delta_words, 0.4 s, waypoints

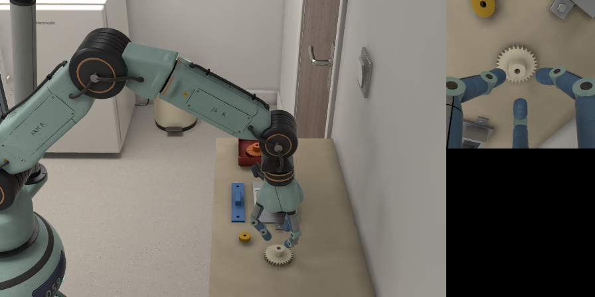R 122 823 910, 7 100 0, 100 -7 -1, 40, tips 0 -28 146, 24 14 147, -24 14 147. Base. Camera 890, 0 55 83, 100 0 0

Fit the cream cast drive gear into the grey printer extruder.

R down 7 near 4 tipleft 4 close 1t500500500i500500500m499500500 B500500500
